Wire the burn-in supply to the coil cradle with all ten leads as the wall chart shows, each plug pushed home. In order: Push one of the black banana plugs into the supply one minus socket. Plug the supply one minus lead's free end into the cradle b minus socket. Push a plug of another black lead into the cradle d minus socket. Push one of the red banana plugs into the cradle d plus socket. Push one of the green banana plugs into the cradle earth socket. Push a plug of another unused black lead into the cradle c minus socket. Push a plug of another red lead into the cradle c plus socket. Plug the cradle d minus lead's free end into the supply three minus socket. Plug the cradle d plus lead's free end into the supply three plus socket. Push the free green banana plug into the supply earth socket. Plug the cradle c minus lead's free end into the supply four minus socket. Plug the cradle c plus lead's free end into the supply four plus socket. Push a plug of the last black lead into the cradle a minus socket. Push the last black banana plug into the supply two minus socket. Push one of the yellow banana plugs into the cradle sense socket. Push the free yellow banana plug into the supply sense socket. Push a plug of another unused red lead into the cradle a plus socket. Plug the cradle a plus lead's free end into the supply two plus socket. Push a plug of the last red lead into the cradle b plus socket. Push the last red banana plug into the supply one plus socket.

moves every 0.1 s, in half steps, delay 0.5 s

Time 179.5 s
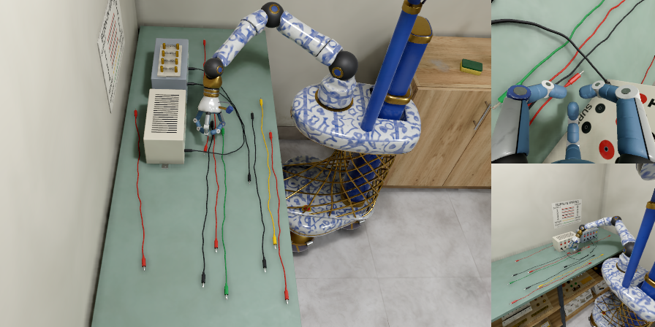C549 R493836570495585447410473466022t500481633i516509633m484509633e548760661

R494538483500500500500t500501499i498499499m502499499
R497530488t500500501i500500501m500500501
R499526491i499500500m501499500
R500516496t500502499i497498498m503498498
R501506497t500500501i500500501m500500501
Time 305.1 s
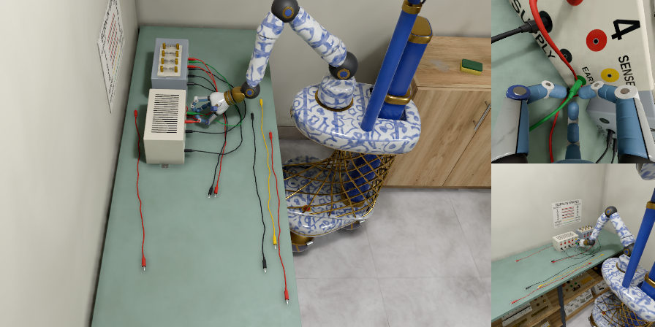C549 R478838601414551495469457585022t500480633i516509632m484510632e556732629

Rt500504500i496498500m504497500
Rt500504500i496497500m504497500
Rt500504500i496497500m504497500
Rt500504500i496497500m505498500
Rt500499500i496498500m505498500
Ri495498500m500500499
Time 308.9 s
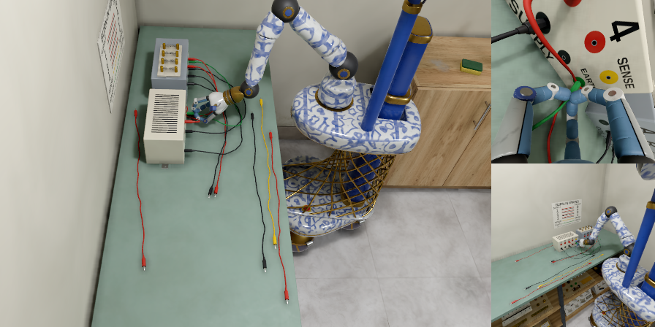C549 R477838601414551495469457585002t500488632i504501629m491504632e556732629

R496502500500500504500
R488504500498500513500
R483506499497500518500
R480506498499500522500
R486506499500500519500
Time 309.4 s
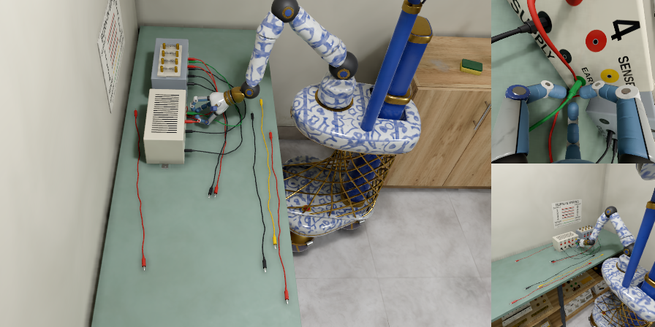C549 R478838601414551495469457585023t500480632i516509632m483509632e556732629

R493504500
hold
hold
Rt500505500i496498500m504498500
hold
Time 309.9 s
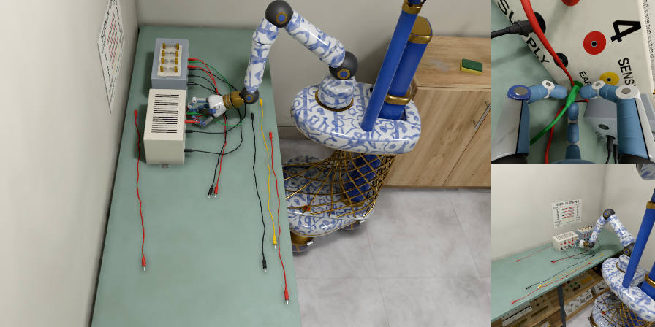C549 R474839601408540494475454585022t500481633i517509632m484509633e551738629

Rt500505500i496498500m504498500
Rt500504500i496498500m504497500
Rt500499500i496498500m504497500
Ri500499500m504497500
Rt500504497i495497497m504498497
R500500500t500512492i487493489m512494489
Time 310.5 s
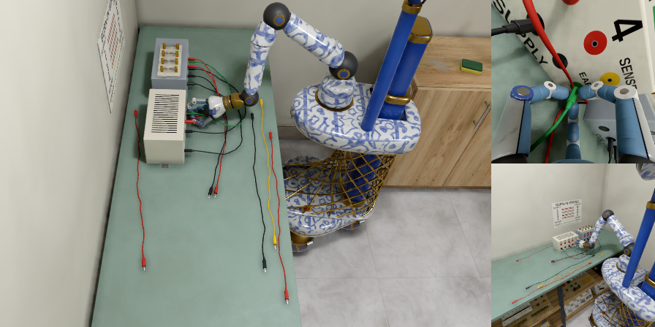C549 R473839601407537494476454585016t500485633i514508633m486508633e549740629

Rt500515491i483491486m515492486
Rt500514491i482490485m515491486
Rt500514490i480488483m517490485
Rt500515489i479487480m519489482
Rt500516488i478487479m519488481
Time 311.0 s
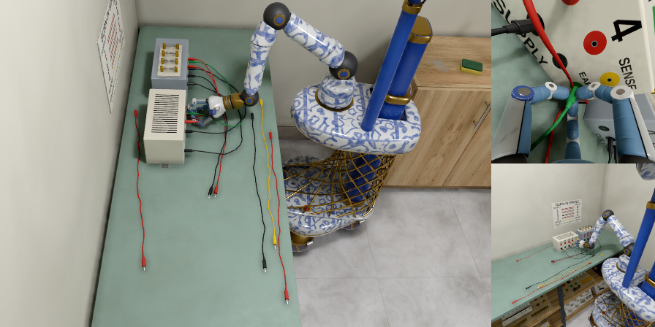C549 R473839601407537494476454585011t500485633i512506633m490505633e550740629

hold
hold
R508502502
R513502502
R511500503
R505502501
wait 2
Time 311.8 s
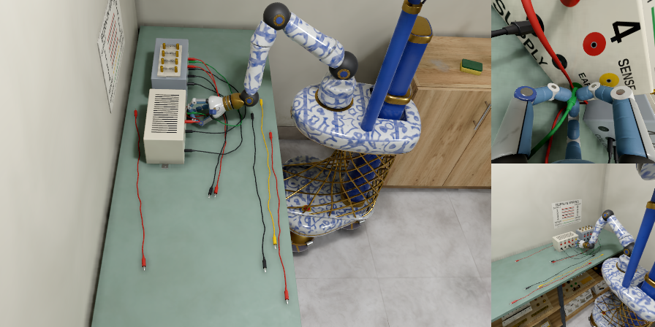C549 R473839600407537494476453585008t500489632i512507632m491506631e549740629

R505504501
R511502503
R513496502
R509486499t500513491i480488482m517489485
R504478500t500510493i484490486m513491489
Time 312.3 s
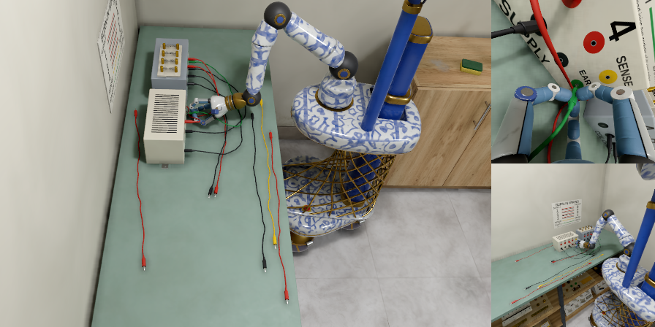C549 R475839601407537494476454585008t500489631i512507632m491506631e550740629

R503474501
R501482502t500510494
R500492500
hold
hold
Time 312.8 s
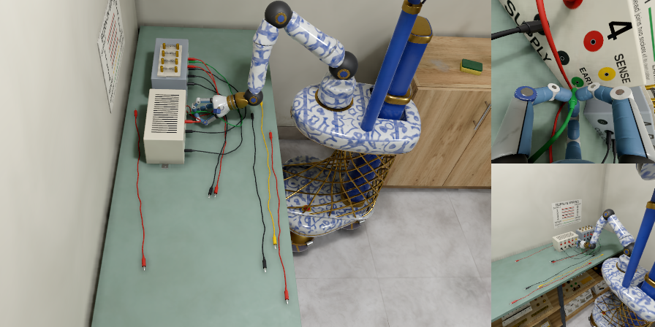C549 R478838601407537494476454585007t500489631i511506632m491506631e551738629

R500508500500500507500t500512492i484491487m515491488e487518506
R500514500500500512500e475534506
R500516500499500514500i483490486m516490487
R500514500499500514500i484491486m515491487
R497512499499500510500t500513491i483490485m516490486
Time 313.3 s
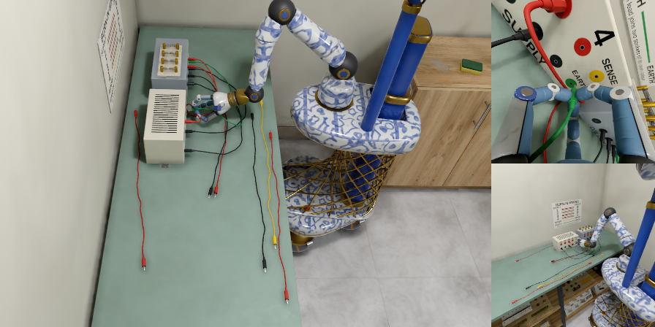C549 R478834601407537494476454585007t500489632i511506632m491506631e553735629

R493506500t500512492i484491486m515491487
hold
hold
hold
R495500499
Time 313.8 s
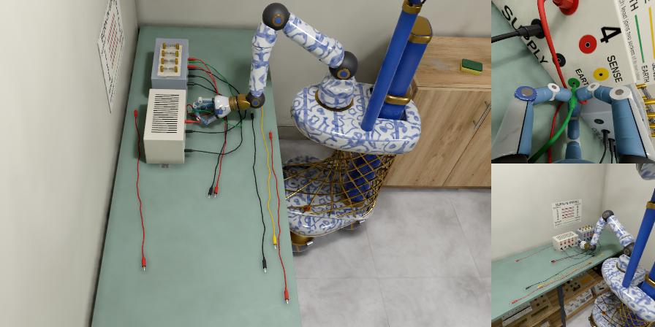C549 R478837601404529494480452585007t500489632i511506632m491506631e548742630

R487500498
R486502499
R486504499
R483504499t500513491i482489484m517489485
R480504498t500515489i480488482m519488483
R477504500t500516488i478487480m521487481
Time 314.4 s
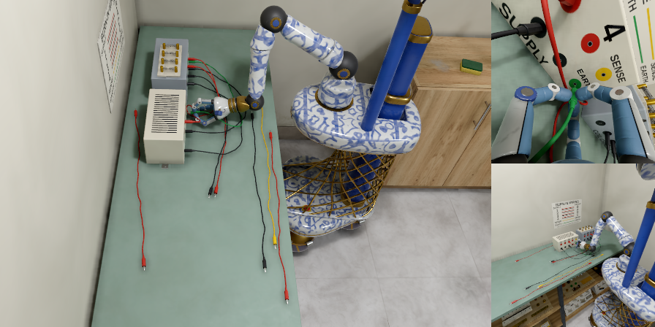C549 R476838600404527494481452586007t500489632i511506632m491506632e547744629

R474502499
hold
hold
R495502499i479488482m521488481
R507502500t500511492i485491488m515491487
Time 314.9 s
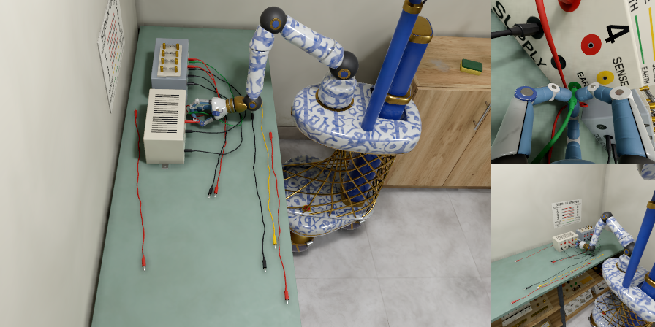C549 R474838600404527494481452586007t500489631i511506632m491506631e547745629

R507500500t500501497i496498496m503498496
R505500501t500493501i505503501m494503501
Rt500492501i506504500m492504501
Rt500493501i507504501m492504501
Rt500497501i504502501m496502501
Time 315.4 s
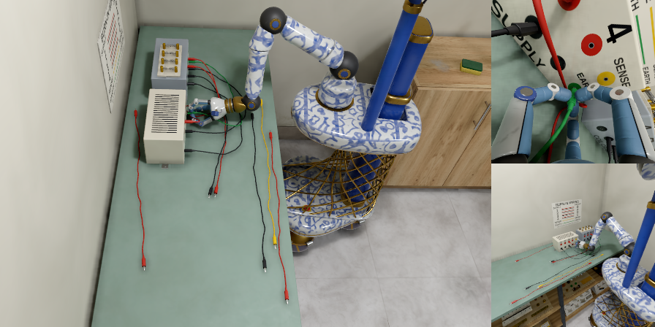C549 R474838600404526494481452586007t500489631i510506631m490506631e546745629

Rm499500500
R503498501500500493500t500501500i500500501m501500500
R510496501501500478500
R514492501503500466500i499500500
R517492501503500463500
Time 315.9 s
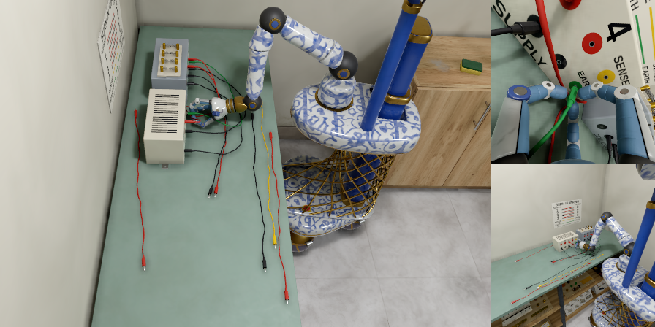C549 R475838600404527494481452586021t500481632i516509632m484509632e546745629

R513494499501500471500
R506496499500500484500
hold
hold
Rt500505500i495497499m504497500
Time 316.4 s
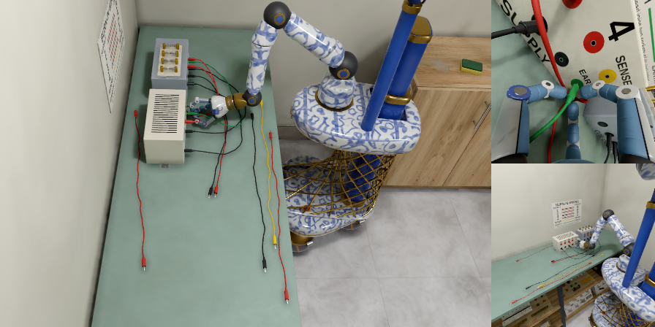C549 R476838601408539494475454585023t500481632i517510633m483510632e551738630

hold
Ri496497500m504497500
Rt500504500i496497500m504498500
Rt500504500i496498500m504498500
Rt500504500i496498500m504498500
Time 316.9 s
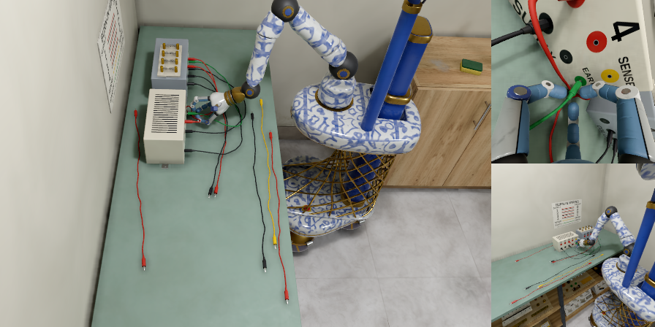C549 R478838601414552495469457585022t500481632i516510633m484510632e556732629

Rt500504500i496498500m504498500
Rt500499500i496497500m499500500
Rt500503498i497498497m504498497
Rt500506496i493496494m508495494
hold
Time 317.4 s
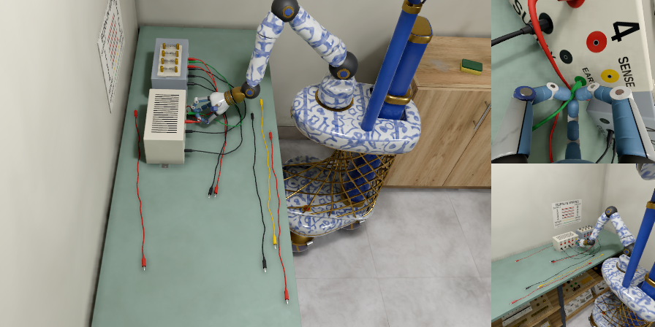C549 R478838601415552495469457585007t500488633i509506632m490506633e556732629

Rt500504497i497498498m506496496
R500500500t500504498i498499499m505496497
Rm506495496
Rt500505497i497498498m507495495
Rt500504498i499499499m505496497
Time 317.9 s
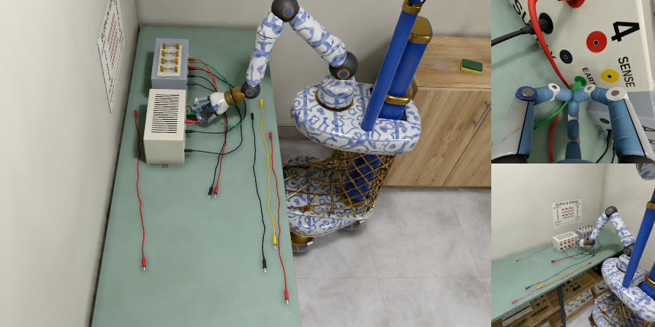C549 R478838601415552495469457585002t500490633i505503630m491506633e556732629

hold
R498500501t500506496i496497497m508494494
R493500500t500507495i494496495m510493492
R488500500t500508495i493496495m511493492
R484498500t500509494i491495493m513492490
R481498500t500511492i490494491m515491488
R478500499t500512491i488493490m516490486
R478500499t500514490i487492489m518489484
Rt500515489i485491487m520488482
hold
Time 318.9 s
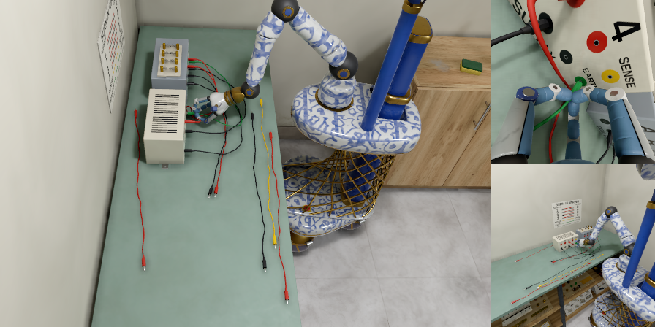C549 R478838601415552495468457585002t500490633i505503630m491506633e556732629

hold
R498498501t500513490i488493489m518489484
R508498502t500505495i497498496m509495492
R508500502t500495499i508505501m497501498
Rt500491500i512507503m492504500
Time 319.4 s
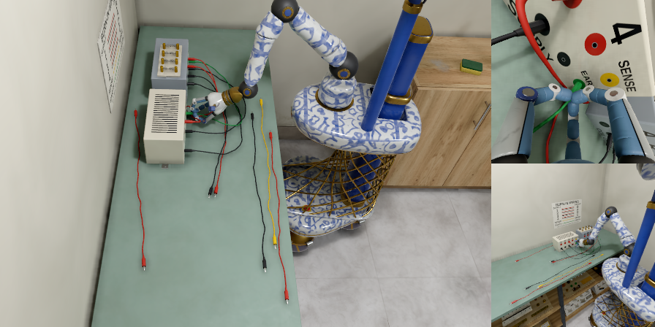C549 R476838600415552494468457585001t500490633i504503630m491506633e555733629

Rt500490501m491504500
Rt500494501i507504502m494503501
Rt500499500
R504496500
R517482501500500493500
R531464500501500483500
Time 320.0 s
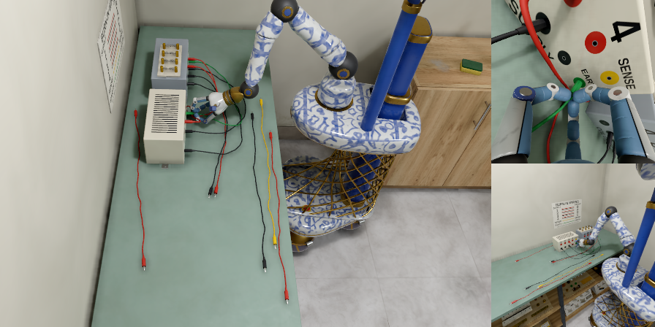C549 R477838601415552495469457585014t500484632i512507631m487508632e555732629

R545450497501500474500
R553446487501498471500
R546446468503486477500
R535452446501470486500
R526460435501464490500
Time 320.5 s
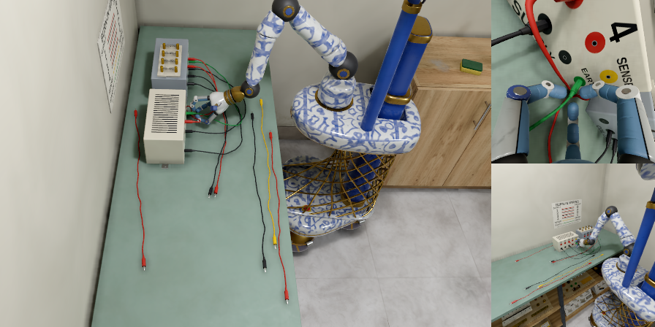C549 R479837601415553495468458585023t500481633i517510633m483509632e557730629

R523466430502462492500
R518476421502460492500
R512486418502460492500
R505494415502460492500
R503496416503460493500
